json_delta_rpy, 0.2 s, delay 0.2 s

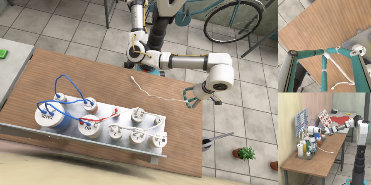R 594 38 178, -3 2 -100, 14 -99 -2, 8, tips 0 -8 197, 11 5 198, -11 5 198. Base. Camera 808 -358 909, -36 17 -92, 13 98 13

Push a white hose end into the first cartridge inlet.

{"arm": {"position": {"x": 28.7, "y": -24.5, "z": 8.7}, "rotation": {"roll": -6.9, "pitch": -1.4, "yaw": 3.6}, "grip": 0.03, "thumb": {"thumb_x": 0.0, "thumb_y": 0.0, "thumb_z": 0.9}, "middle": {"middle_x": 1.4, "middle_y": 0.7, "middle_z": -0.1}}}
